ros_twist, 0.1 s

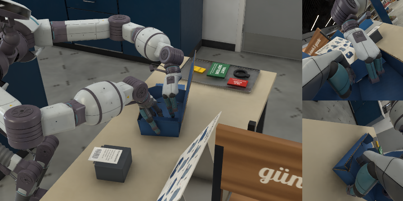R 825 -84 36, 45 -18 -87, -8 97 -24, 55, tips 21 21 153, 30 97 155, 6 96 154. L 885 -43 81, 20 -24 -95, -9 96 -27, 0, tips 30 -55 100, 26 -60 154, 8 -55 93. Base. Camera 1119 -1366 1084, -20 80 -57, 98 21 -4

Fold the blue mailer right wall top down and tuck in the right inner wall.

right_twist: {linear: {x: -0.001, y: 0.019, z: 0.004}, angular: {x: 0.08, y: 0.00, z: 0.04}}
right_gripper: {position: 0.072}
right_thumb: {thumb_x: 0.005, thumb_y: -0.052, thumb_z: 0.000}
right_index: {index_x: 0.000, index_y: 0.049, index_z: -0.003}
right_middle: {middle_x: 0.000, middle_y: 0.034, middle_z: 0.000}
left_twist: {linear: {x: 0.000, y: 0.000, z: 0.000}, angular: {x: 0.00, y: 0.00, z: 0.00}}
left_gripper: {position: 0.000}
left_thumb: {thumb_x: 0.000, thumb_y: 0.000, thumb_z: 0.000}
left_index: {index_x: 0.000, index_y: 0.000, index_z: 0.000}
left_middle: {middle_x: 0.000, middle_y: 0.000, middle_z: 0.000}
cmd_vel: {linear: {x: 0.000, y: 0.000}, angular: {z: 0.00}}
